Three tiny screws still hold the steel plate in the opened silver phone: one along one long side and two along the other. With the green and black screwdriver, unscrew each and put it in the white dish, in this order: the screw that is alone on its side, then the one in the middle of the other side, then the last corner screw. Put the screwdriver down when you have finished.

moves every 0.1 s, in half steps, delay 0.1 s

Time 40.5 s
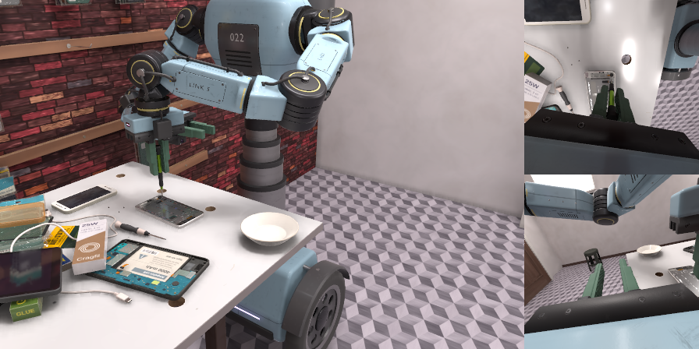C523 R469575493584500446446500416028e398584593 L445587462500600500584500554014e519548460

L500498500501614502500
L500500500500616500500
L500500500500616500500
L500500500500616500500
L502500499500616500500e504484495
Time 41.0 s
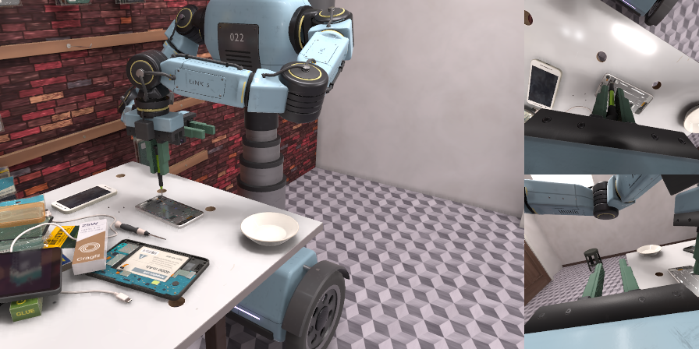C523 R469575493584500446446500416028e398584593 L445587462500600500588500452014e519543458

L500500500501618502500
L499500498501618502500
L500500500500616500500
L500500500500616500500e499480496
L500498500498616501500
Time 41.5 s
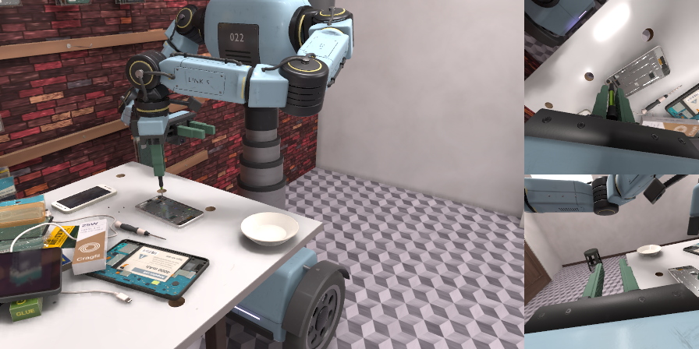C523 R469575493584500446446500416028e398584593 L445587462501600501499501400014e519540457

L502500499500616503500
L500500500501618502500
L500500500500616500500
L500500500500614500500
L500500500500616500500
